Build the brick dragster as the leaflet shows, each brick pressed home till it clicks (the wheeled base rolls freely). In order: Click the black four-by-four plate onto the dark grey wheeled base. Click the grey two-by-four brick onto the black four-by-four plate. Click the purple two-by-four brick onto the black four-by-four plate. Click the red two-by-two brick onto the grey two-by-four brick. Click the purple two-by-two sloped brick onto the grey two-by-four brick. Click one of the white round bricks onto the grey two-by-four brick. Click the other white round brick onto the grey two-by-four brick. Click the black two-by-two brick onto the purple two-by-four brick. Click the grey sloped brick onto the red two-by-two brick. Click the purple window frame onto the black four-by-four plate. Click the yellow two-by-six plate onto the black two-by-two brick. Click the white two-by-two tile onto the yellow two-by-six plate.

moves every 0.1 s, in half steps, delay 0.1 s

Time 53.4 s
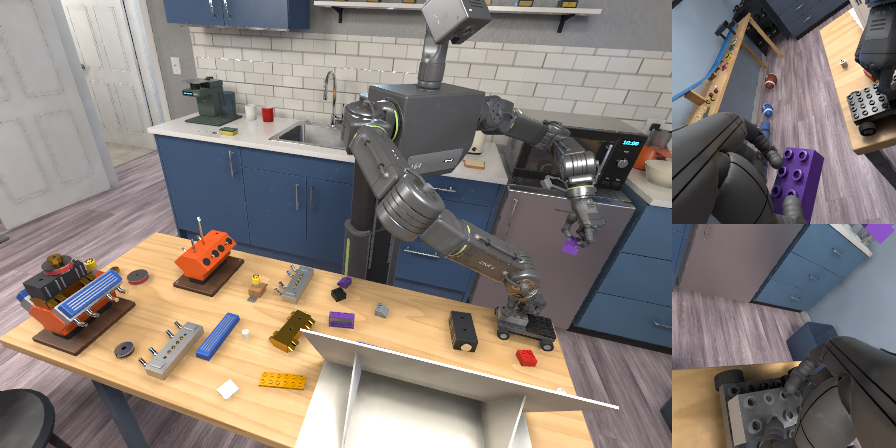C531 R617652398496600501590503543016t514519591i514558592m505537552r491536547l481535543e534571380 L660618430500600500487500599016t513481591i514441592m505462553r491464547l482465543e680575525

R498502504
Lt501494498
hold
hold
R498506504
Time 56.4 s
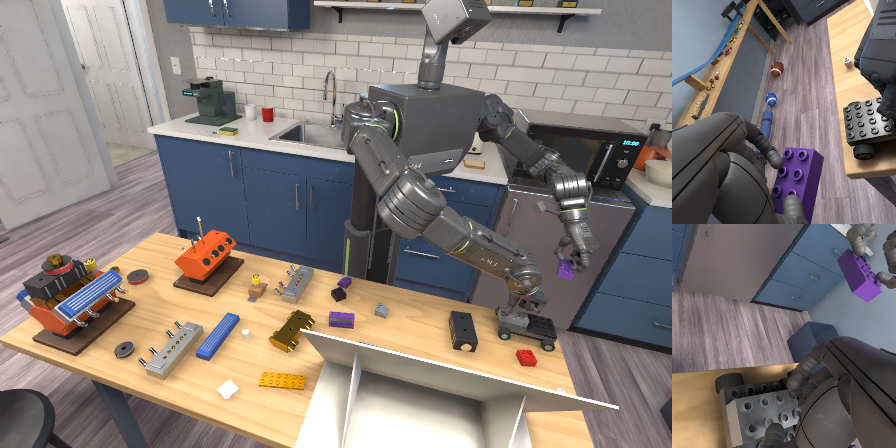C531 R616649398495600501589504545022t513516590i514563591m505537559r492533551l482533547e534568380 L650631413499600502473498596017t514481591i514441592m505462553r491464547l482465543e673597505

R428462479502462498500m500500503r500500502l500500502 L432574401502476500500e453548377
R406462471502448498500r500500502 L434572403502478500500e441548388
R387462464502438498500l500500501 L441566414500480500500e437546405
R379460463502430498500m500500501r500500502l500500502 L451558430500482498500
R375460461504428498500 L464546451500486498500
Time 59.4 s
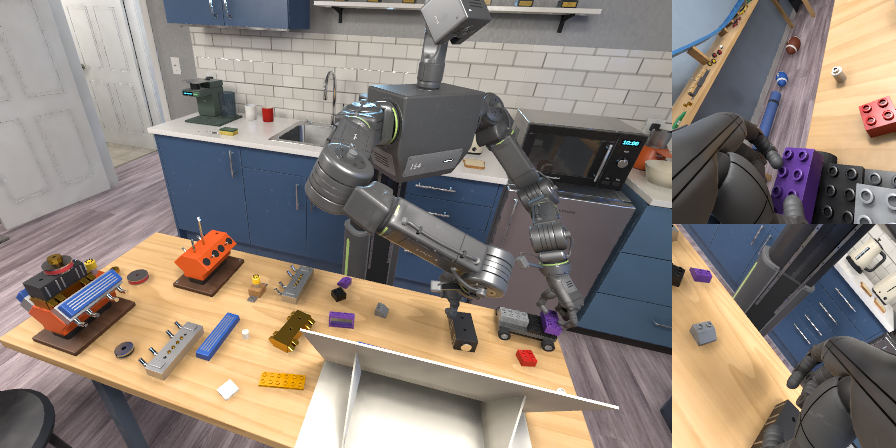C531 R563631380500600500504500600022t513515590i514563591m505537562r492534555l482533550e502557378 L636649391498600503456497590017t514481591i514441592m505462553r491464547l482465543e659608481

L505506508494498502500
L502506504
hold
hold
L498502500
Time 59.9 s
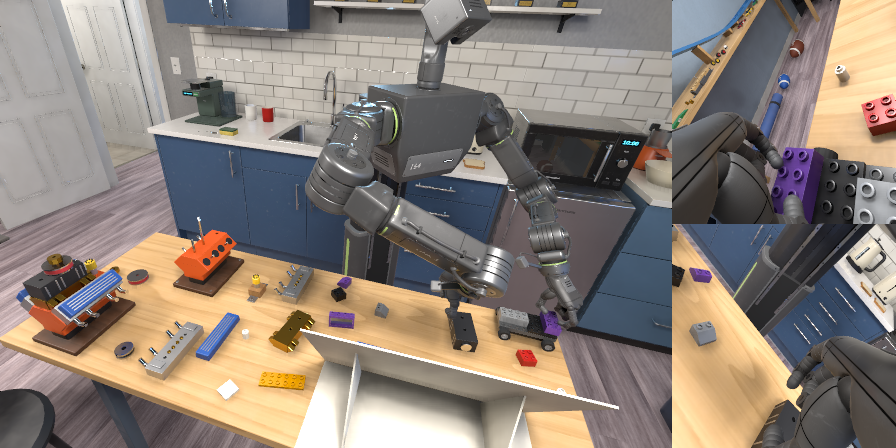C531 R563631380500600500504500600022t513515590i514563591m505537562r492534555l482533550e502557378 L637651392497600499455499589017t514481591i514441592m505462553r491464547l482465543e659609483

hold
hold
L500502498
hold
hold
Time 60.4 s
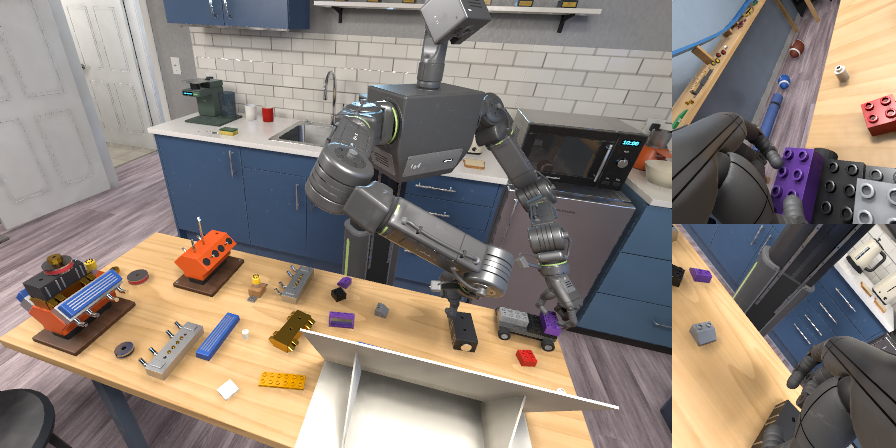C531 R563631380500600500504500600022t513515590i514563591m505537562r492534555l482533550e502557378 L637651391497600499455499589017t514481591i514441591m505462553r491464547l482465543e659609482

L498502500
hold
hold
L498496500
L498490500
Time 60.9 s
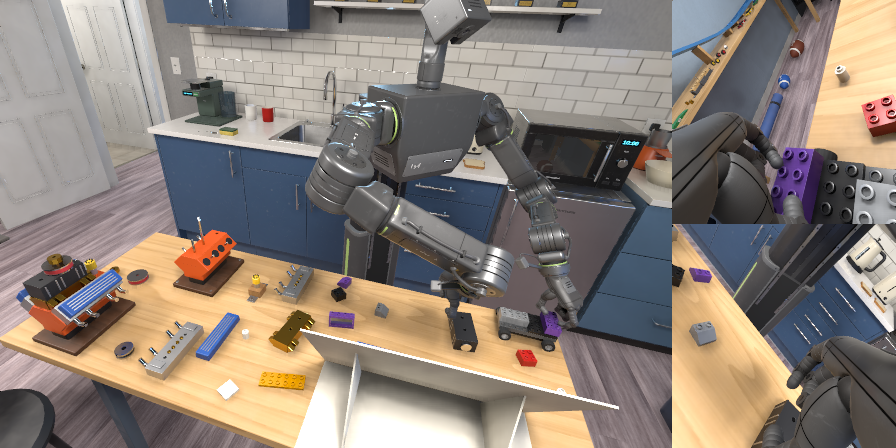C531 R563631380500600500504500600022t513515590i514563591m505537562r492534555l482533550e502557378 L637651391497600500454499589017t514481590i514441592m505462553r491464547l482465543e659609482

L498490502
L500492504
R498498502 L500500506500498500500
L500504506
L500506504
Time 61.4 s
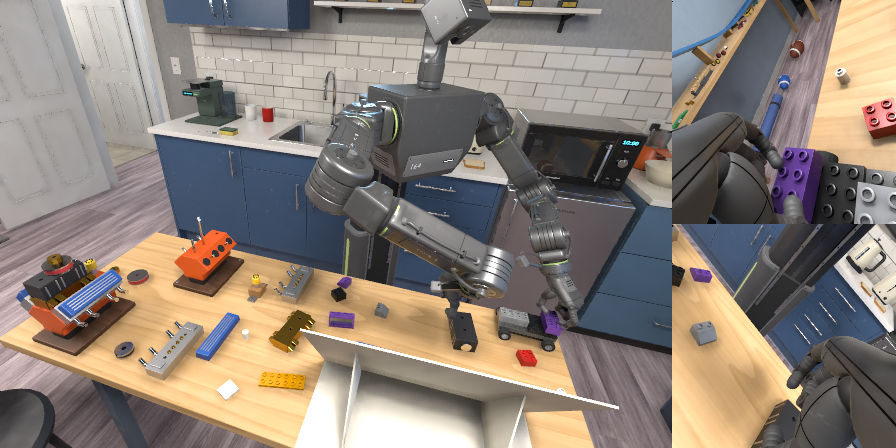C531 R563631380500600500504500600022t513515590i514563591m505537562r492534555l482533550e502557378 L637650391497600499454499589017t514481591i514441592m505462553r491464547l482465543e659609482

L498506502
hold
L498502500
hold
L498502498
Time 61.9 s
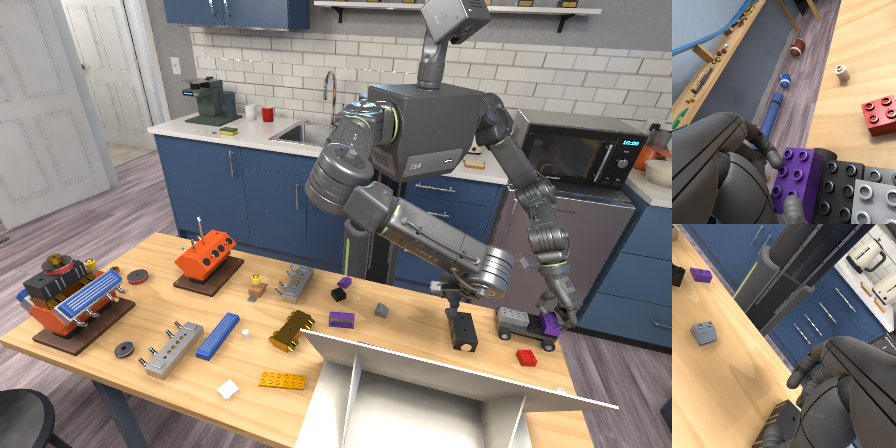C531 R563631380500600500504500600022t513515590i514563591m505537562r492534555l482533550e502557378 L637651391497600500454499589017t514481591i514441591m505462553r491464547l482465543e658609482

hold
hold
hold
hold
hold
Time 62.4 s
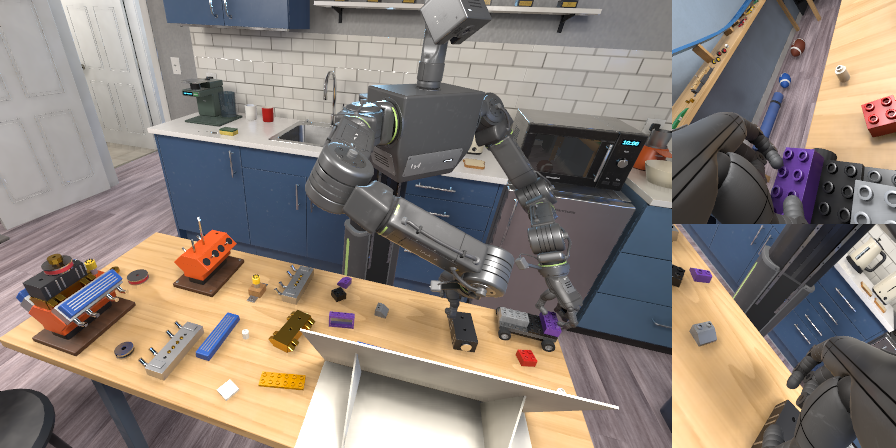C531 R563630380500600500504500600022t513515590i514563591m505537562r492534555l482533550e502557378 L637651391497600500454499589017t514481591i514441591m505462553r491464547l482465543e658609482

hold
L498506500
L500512502
L498518502498500500500
L498524502
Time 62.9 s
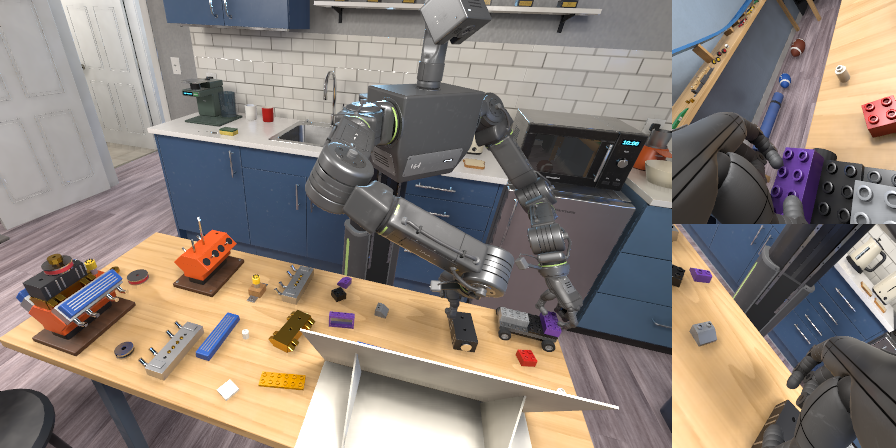C531 R563630380500600500504500600022t513515590i514563591m505537562r492534555l482533550e502557378 L637651391497600499454499589017t514481590i514441591m505462553r491464547l482465543e658609482

L498528502498500498500
L500532502
L500532502
L500532502500500500500
L500532500
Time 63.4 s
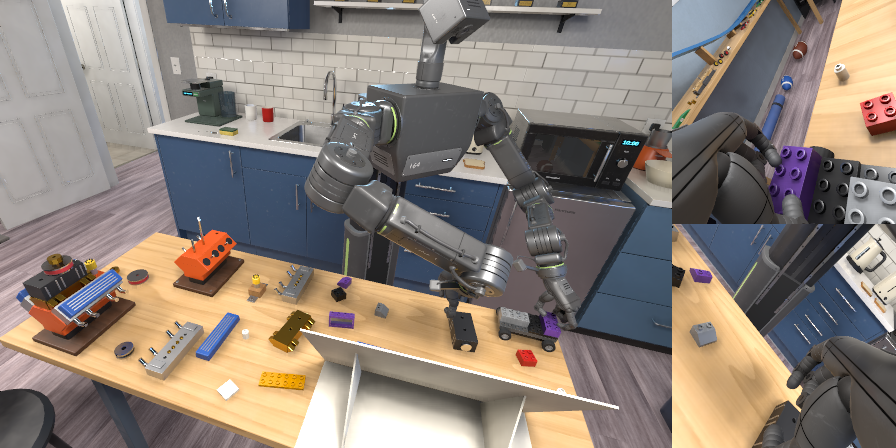C531 R563630380500600500504500600022t513515590i514563591m505537562r492534555l482533550e502557378 L636653391497600497454501589017t514481589i514440589m505462553r491464547l482465543e658610483

L500532500
hold
hold
L500532500
hold
L500536500
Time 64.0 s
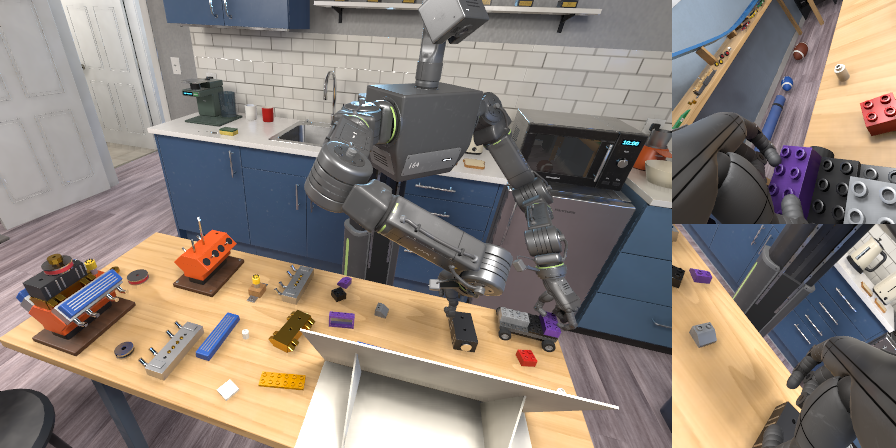C531 R563630381500600500504500600022t513515590i514563591m505537562r492534555l482533550e502557378 L636653391497600497453501589017t514481588i514440589m505462553r491464547l482465543e658610483

L500538500
L500540500504502500500
L500542500
hold
hold
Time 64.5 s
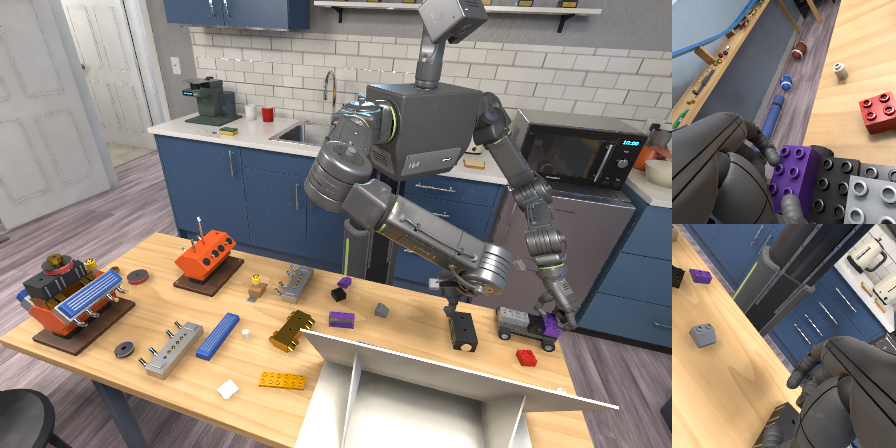C531 R563630381500600500504500600022t513515590i514563591m505537562r492534555l482533550e502557378 L636653391497600498454501589017t514481588i514440589m505462553r491464547l482465543e657610482

L500540500502500500500
hold
hold
hold
L502530500t501495500i501507500
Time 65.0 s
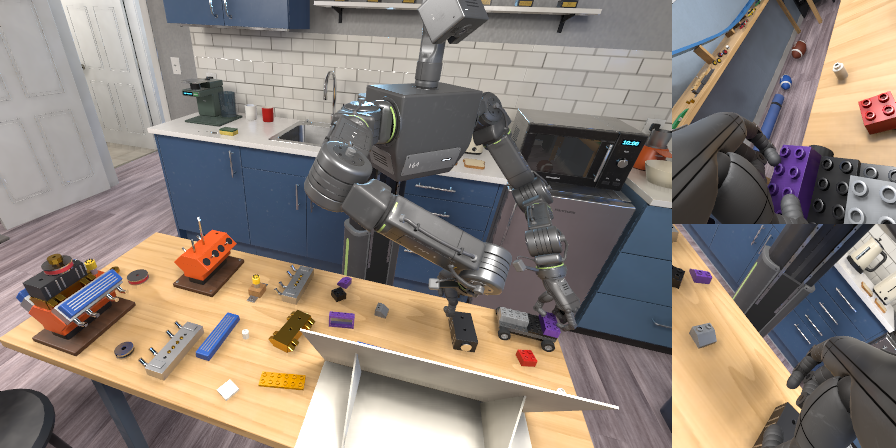C531 R563630381500600500504500600022t513515590i514563591m505537562r492534555l482533550e502557378 L636653391497600498454500589017t514481588i514440589m505462553r491464547l482465543e657610482

L502520500t500498500i500502500
L502510500t500501500i500500501
L500500500t500502500i500499500
L500496500t500503501i500498501
L498494500t501504501i500497501
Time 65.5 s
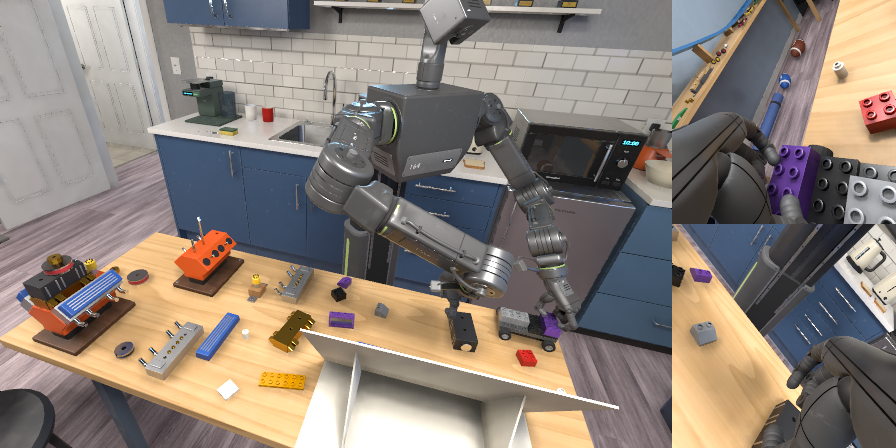C531 R563631380500600500504500600022t513515590i514563591m505537562r492534555l482533550e502557378 L637653391497600499454499589018t513481588i514439588m505462553r491464547l482465543e658610482

L498488502t500507501i499493501m500500501r500501501l500501501
L498480504t500513506i498487507m500501505r501502503
L500468504t500511506m500500505r500501505l501502504e512488493
L498462500i499494505m500500505r500501504l500501503
L491456493500504500500t499503502m500500505l500501505
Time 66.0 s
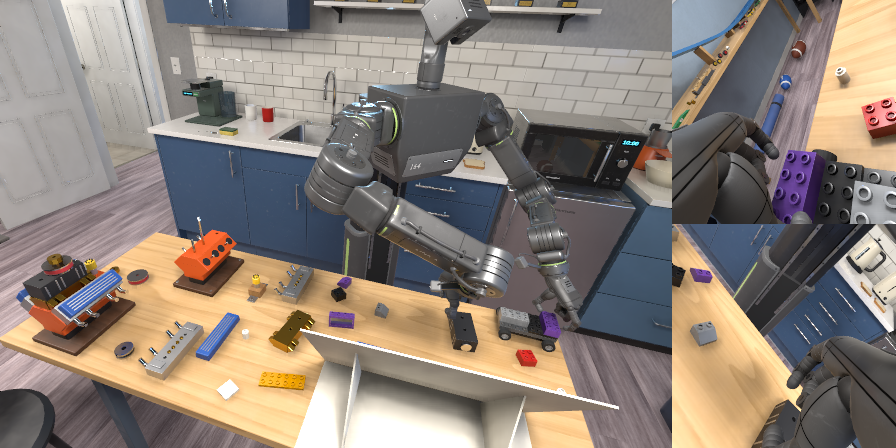C531 R563630380500600500504500600022t513515590i514563591m505537562r492534555l482533550e502557378 L636649391497600499454500589038t514494594i512426596m505463558r491466551l482467546e659609482

L477454482500510500500r500500502
L455466461500526498500l501501503
L432486445500542498500r500500502l501500501
L416508430500556496500m500500501r500500502l501500501
L410524427500562496500l500500501
